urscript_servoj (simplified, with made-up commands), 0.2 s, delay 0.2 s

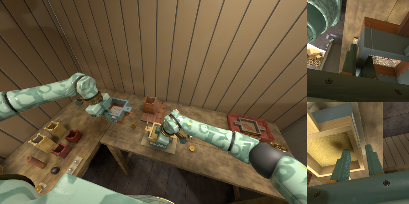R joints 58 7 -89 80 -139 75 143, 395 79 949, 1 31 -95, -100 1 -1, 28. L joints 49 72 -60 109 -116 88 96, 382 325 1066, 0 -31 -95, 100 0 0, 8. Torso joints 495. Base. Camera 103 23 1535, 68 19 -71, 28 -96 0
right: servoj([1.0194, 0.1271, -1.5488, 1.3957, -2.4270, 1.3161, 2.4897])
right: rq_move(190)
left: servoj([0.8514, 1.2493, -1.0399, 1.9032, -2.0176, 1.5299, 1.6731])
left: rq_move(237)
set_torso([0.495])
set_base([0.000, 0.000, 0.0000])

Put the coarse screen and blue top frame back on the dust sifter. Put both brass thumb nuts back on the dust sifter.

right: servoj([1.1580, 0.1740, -1.5127, 1.5635, -2.3792, 1.4767, 2.5054])
left: servoj([0.8702, 1.1712, -1.0507, 1.9512, -2.0915, 1.5558, 1.7854])
left: rq_move(254)
set_base([0.000, 0.000, -0.0005])
